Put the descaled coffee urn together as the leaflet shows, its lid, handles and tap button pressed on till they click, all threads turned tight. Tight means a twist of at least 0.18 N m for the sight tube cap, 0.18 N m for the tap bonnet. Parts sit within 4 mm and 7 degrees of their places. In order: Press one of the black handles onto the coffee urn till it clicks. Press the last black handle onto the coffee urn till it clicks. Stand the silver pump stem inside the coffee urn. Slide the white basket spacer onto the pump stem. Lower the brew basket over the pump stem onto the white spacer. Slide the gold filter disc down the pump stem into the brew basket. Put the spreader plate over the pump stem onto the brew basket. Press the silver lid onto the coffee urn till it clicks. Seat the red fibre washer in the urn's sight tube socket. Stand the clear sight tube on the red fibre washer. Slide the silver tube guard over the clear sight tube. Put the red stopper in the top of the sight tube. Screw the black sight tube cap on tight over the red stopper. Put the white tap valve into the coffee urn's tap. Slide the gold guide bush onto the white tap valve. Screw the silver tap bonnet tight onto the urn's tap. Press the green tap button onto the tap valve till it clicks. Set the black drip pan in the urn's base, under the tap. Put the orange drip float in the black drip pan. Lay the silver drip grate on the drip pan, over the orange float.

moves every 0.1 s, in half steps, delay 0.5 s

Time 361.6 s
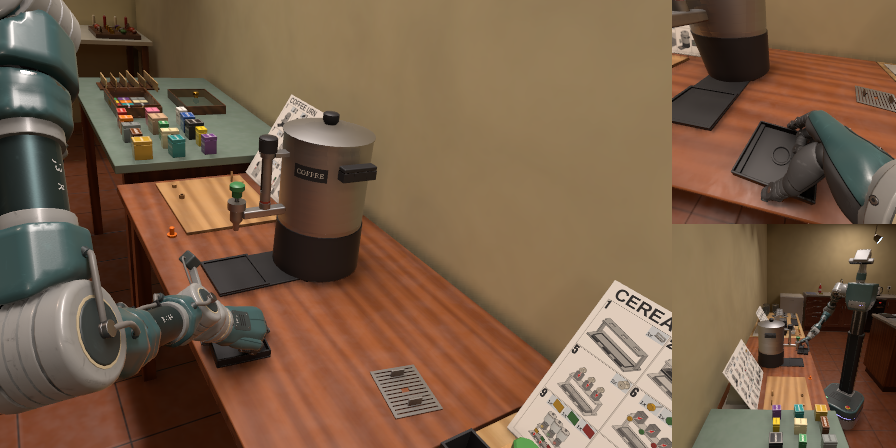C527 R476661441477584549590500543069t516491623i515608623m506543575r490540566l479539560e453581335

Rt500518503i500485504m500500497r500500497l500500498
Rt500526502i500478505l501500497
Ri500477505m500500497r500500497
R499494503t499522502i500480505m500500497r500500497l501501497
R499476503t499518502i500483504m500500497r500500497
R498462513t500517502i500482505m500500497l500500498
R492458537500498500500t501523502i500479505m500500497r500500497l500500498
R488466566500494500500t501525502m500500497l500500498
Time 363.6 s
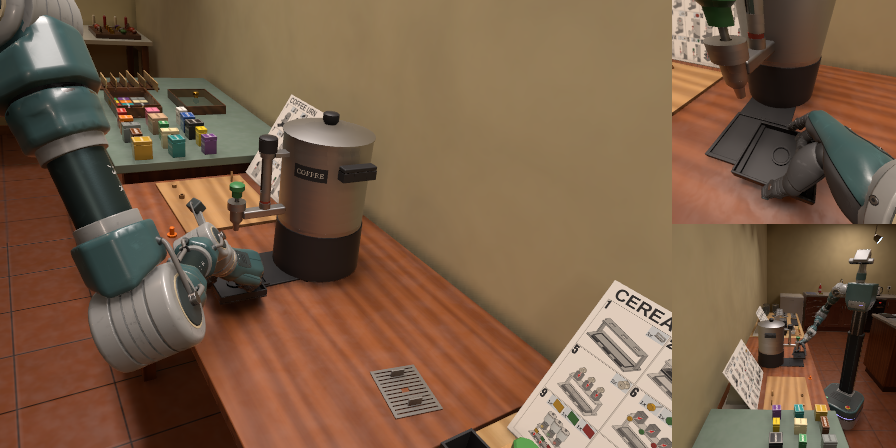C527 R468653478473584546586500550066t516493624i515604624m506545563r490541557l478541551e465592361

hold
hold
hold
hold
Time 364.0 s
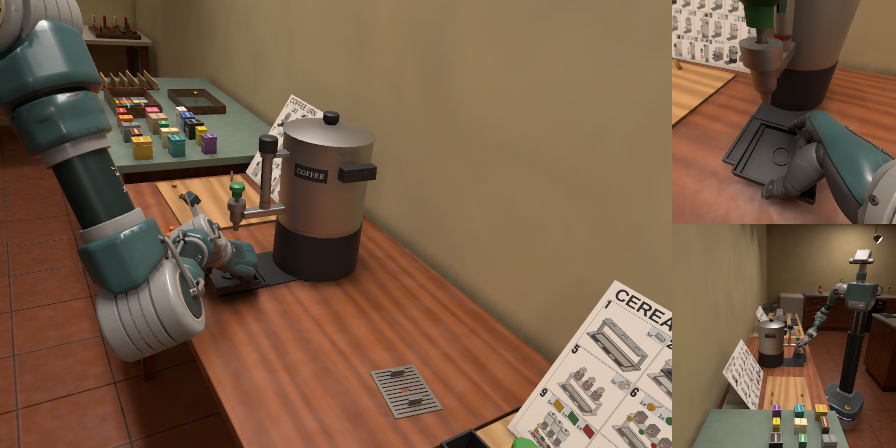C527 R464654485473585546586500551066t516493624i515604624m506545563r490542556l478542551e463596369

R497498497
R498498494
Rt500526502r500501499
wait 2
R502498516
R505500532502498499500
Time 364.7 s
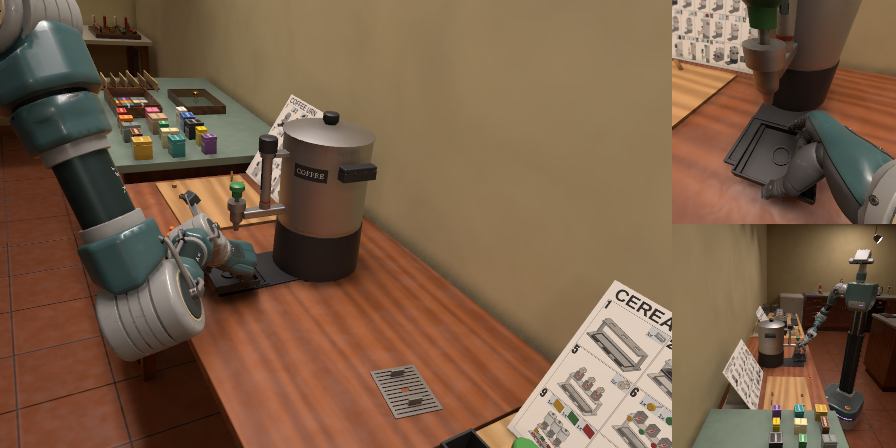C527 R464654486473584546586500551066t516493624i515604624m506545563r490542556l478542551e463596370

R510502545503498497500
R510504545502498495500
R505504532500500494500
R500506511499500492500
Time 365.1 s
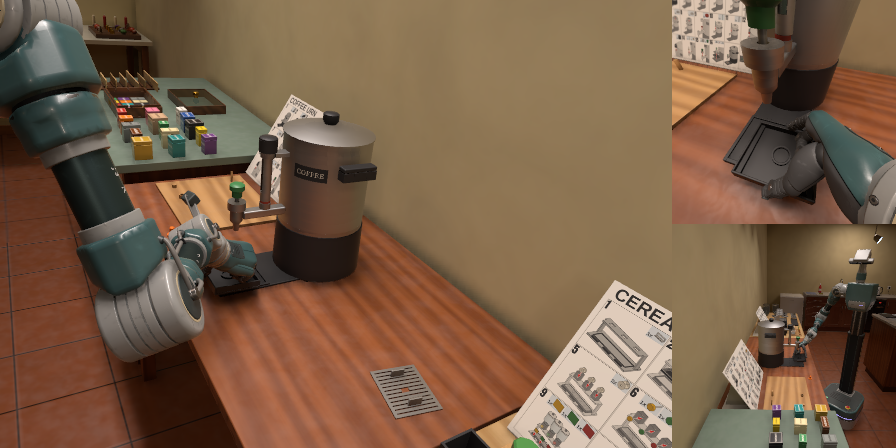C527 R464654485473584546586500551066t515493624i515604624m506545563r490543556l478542551e463596369

hold
R497500497
hold
hold
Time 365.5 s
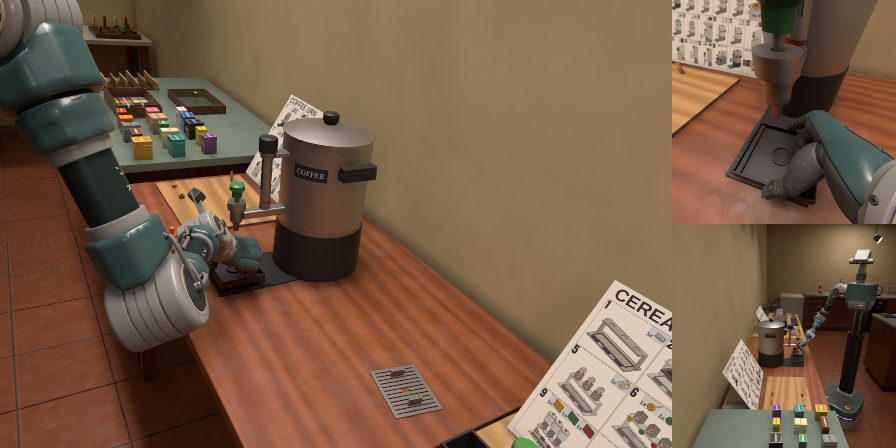C527 R466655493474584547585498552066t515493624i515604624m506545563r490543556l478542551e463598376

R497500499
R497502499
R497506499
R497506499
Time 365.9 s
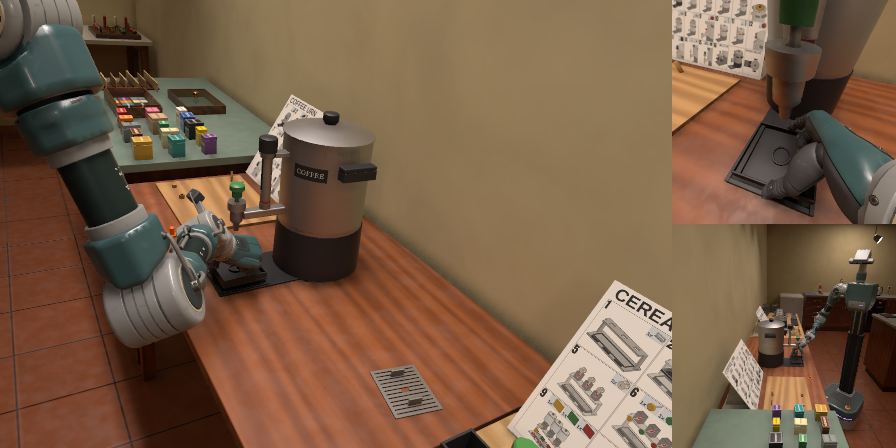C527 R466656495477585547585495552066t515493624i515604624m506545563r490543556l478542551e461599378

R496504499
R491502499
R489500500501500502500
R494502500502500506500
R499502498503500508500
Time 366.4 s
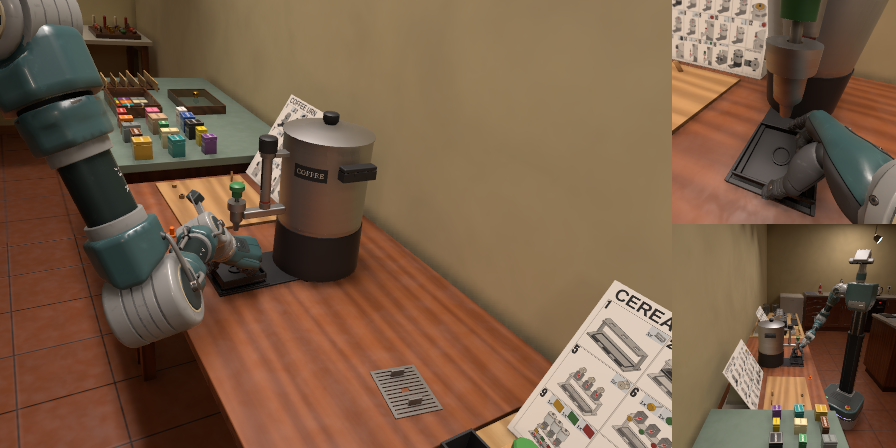C527 R466656495477585547585495552066t515493624i515604624m506545563r490543556l478542551e461599378

R505502496502500506500
R505502496
R501504497
hold
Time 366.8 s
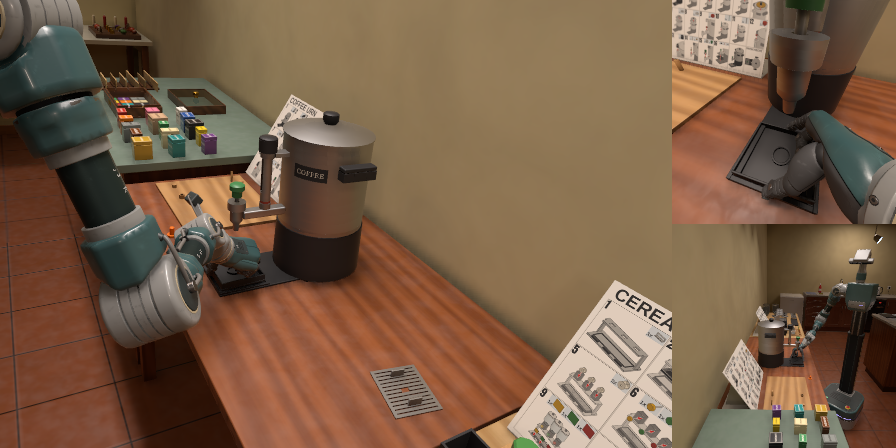C527 R465657495476585547585495552066t515493624i515605624m506545563r490543556l478542551e459599378

R499502498i500481504
hold
hold
R497498499
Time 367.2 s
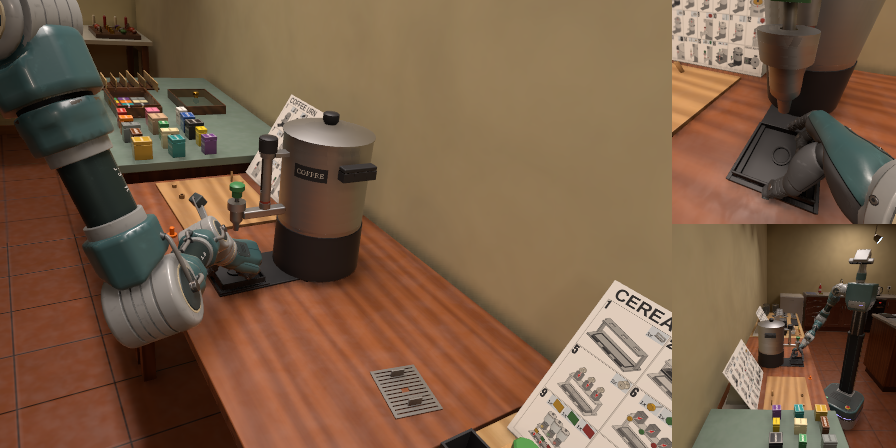C527 R466658495473584548586498552066t515493624i515604624m506545563r490543556l478542551e460599378

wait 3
R497500499t500517502i500489503
R497502499t500504501i500498501
Rt500499500i500501500
R499502498t500499500i500501499
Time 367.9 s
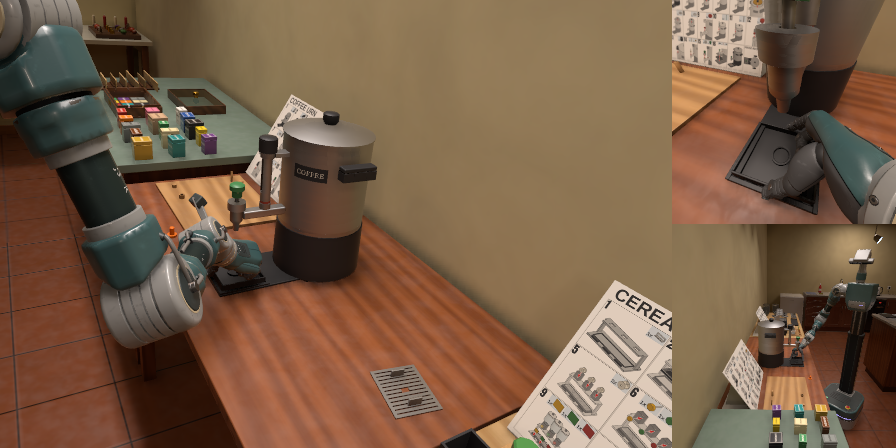C527 R466658495473584548586498552066t515493624i515604624m506545563r490543556l478542551e460599378

Rt500499500
Rt500499500
R497500499t500499500
hold
Ri499502499
Ri499503499
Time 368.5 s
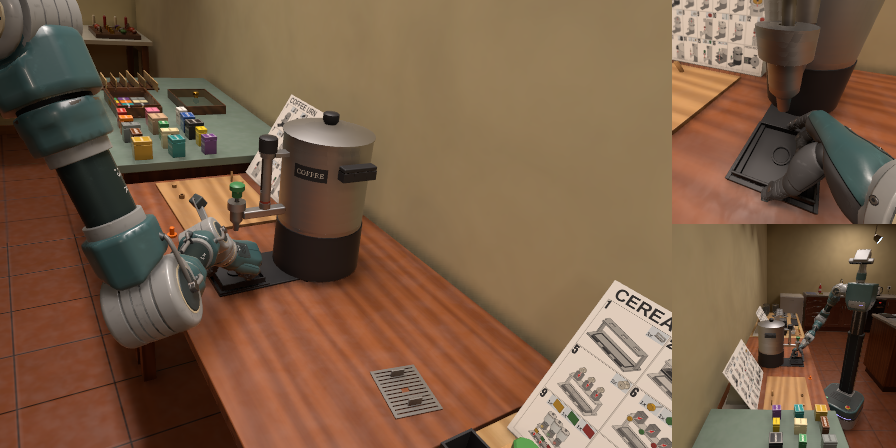C527 R466659495473584548586498552070t516490623i515606624m506545563r490543556l478542551e460599378

Rt499501500
Rt499502500
Rt500501500
Ri500499500
hold
R500498500500500500500
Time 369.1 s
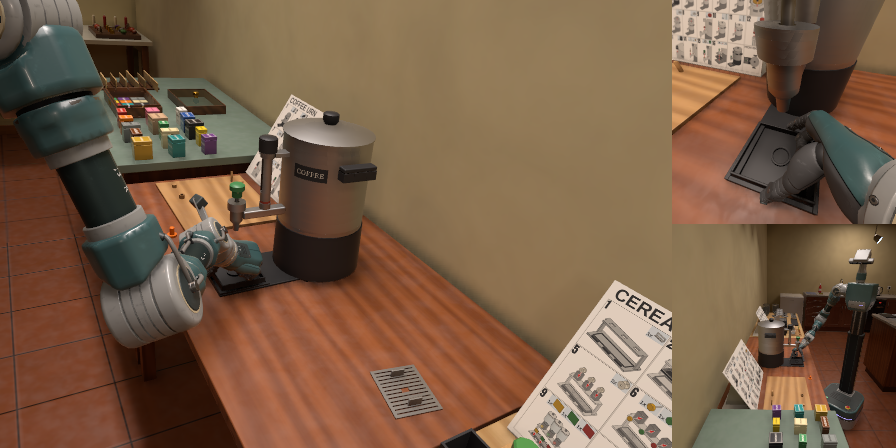C527 R466659495473584548586498552072t516488623i515606624m506545563r490543556l478542551e460599378

Rt500499500
hold
hold
Rt500499500m500499502r500499502l500499501
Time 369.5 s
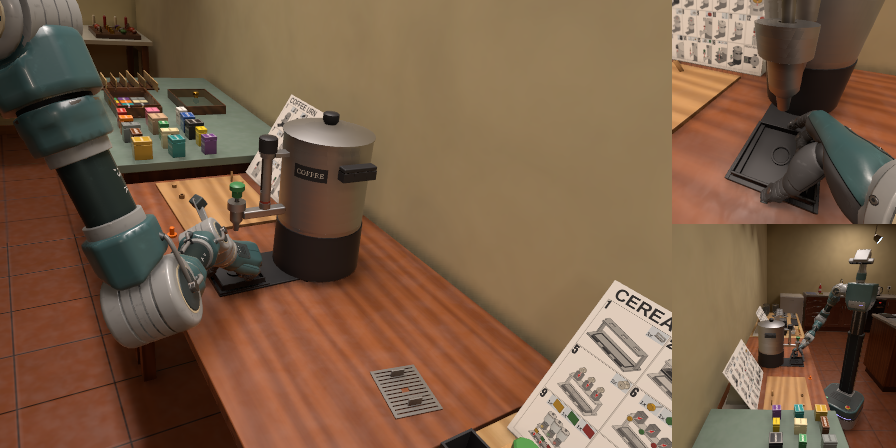C527 R466659495473584548586498552071t516489623i515606623m506545563r490543556l478542551e460599378

Rm500499506r500499504l500498504
Rr500498507l501497504
Rm500500506l501499505
Rm500500506r500500503
Rr500500502l500500503
Rt499501500r500500502
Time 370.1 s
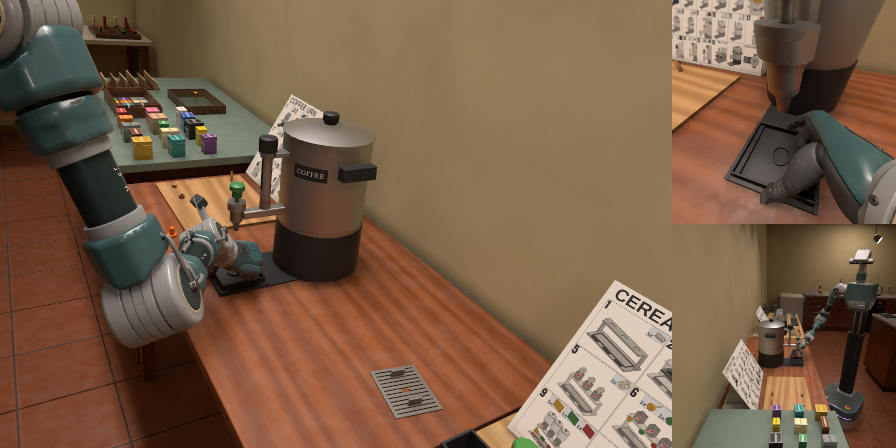C527 R466659495473584548586498552072t516488623i515606623m506544563r490542556l478542551e460599378

Rr500499503l500500502
Rt500501500r500500502
Rl501500501
Rt501501501
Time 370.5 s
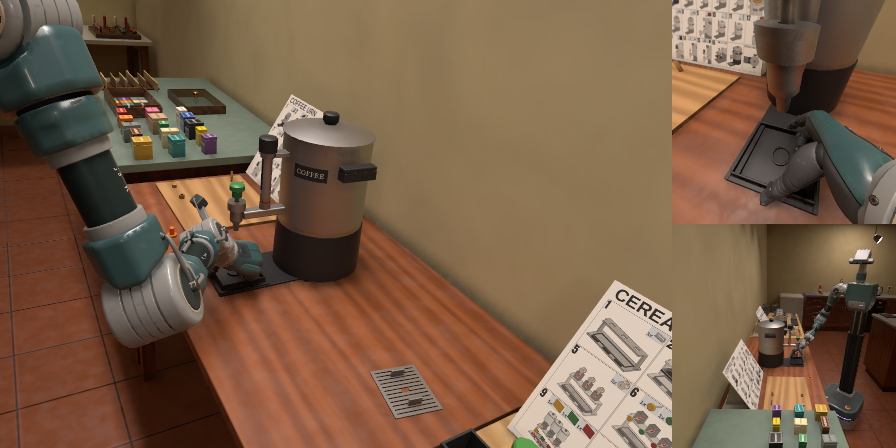C527 R466659495473584548586498552073t516487623i515606623m506543571r490541563l479539556e460599378

hold
hold
Rt499501500
Ri500499501
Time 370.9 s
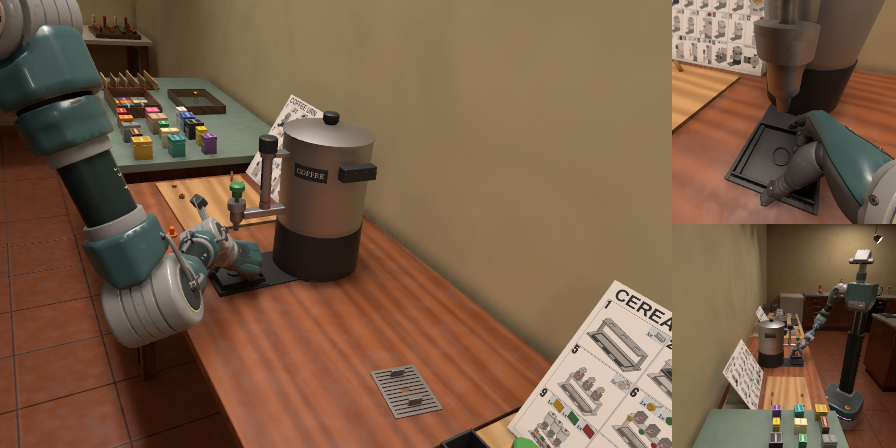C527 R466659495473584548586498552073t515487622i515606623m506543574r490540565l478539559e460599378

hold
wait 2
R497500499
R497496497i501499500
R498480494t500501500
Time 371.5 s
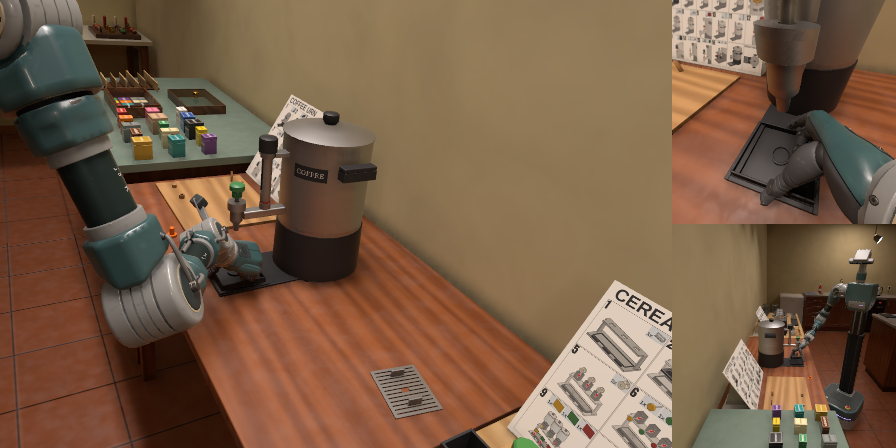C527 R466659495473584548586498552072t515487623i515606623m506543574r490540566l479539559e460599378

R502468487t500500499
R506464470t500499500
R508470452
R509474443t500500501
R508480446
R505484456e519474459
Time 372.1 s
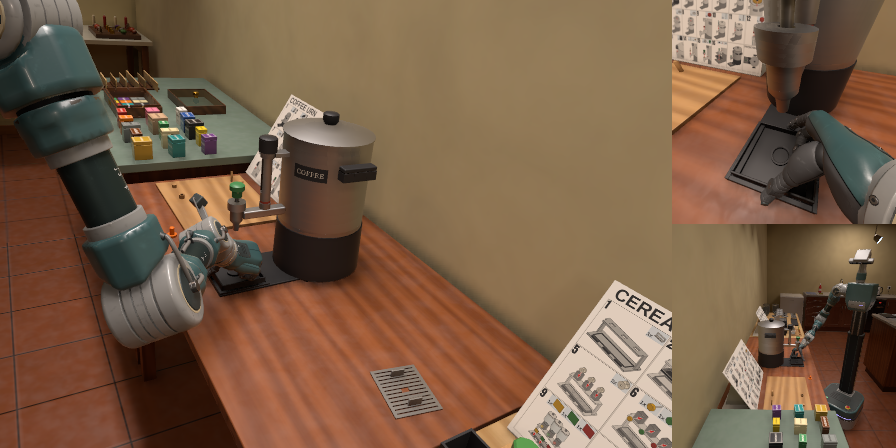C527 R466657495473584548586498552071t515488623i515605624m506543574r490540566l479539559e461599378

R504488469
R502494482
hold
hold
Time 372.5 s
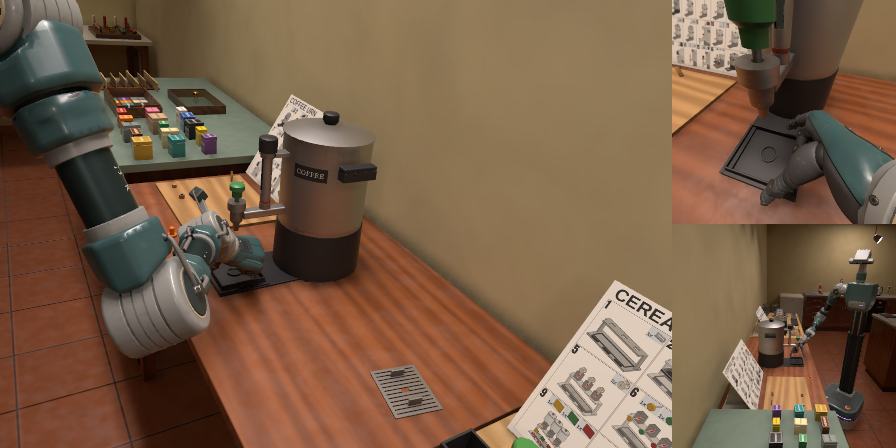C527 R468651486473584548586498552071t515488623i516605623m506543574r490540566l479539559e464595369

hold
hold
hold
hold
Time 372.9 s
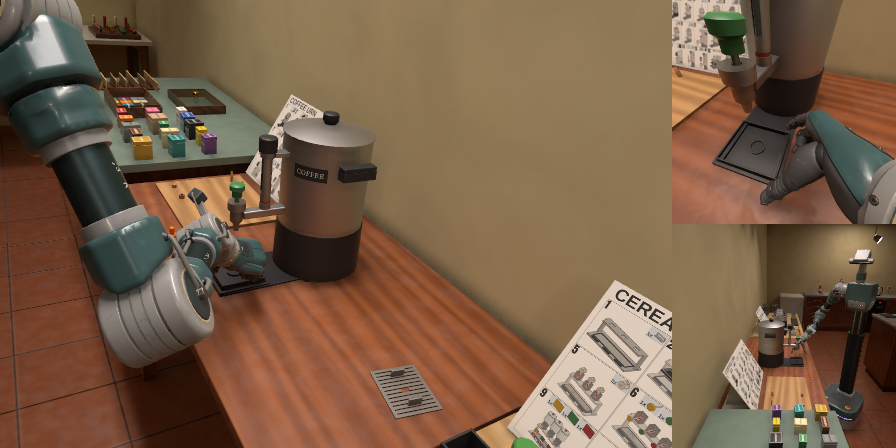C527 R469649479473584548585498552071t515488623i516605623m506543574r490540566l479539559e467591363

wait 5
R477496502t500502501i499495502
R453492506t500507501i499486502
R428490514t500511501i500482501
R413488519497500499500t500512501i500487500e455530517
R401488528t500513500i500491499e446536528
R394488537t500512500i500490500e437538538
R395490549498500501500t500512500i500487500e431540551
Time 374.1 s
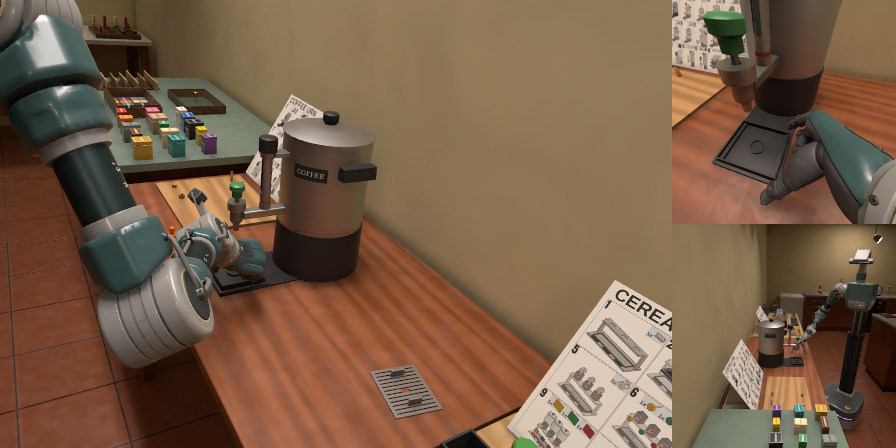C527 R468649480473584548585498552071t515488623i516605624m506543574r490540566l479539559e466591363

R400492558t500512500i500487500e432536563
R409496572t500511500i500489500e436532577
R420498583t500509500i500496500e457522592
R434498594497500499500t500509500i500496500e482510609
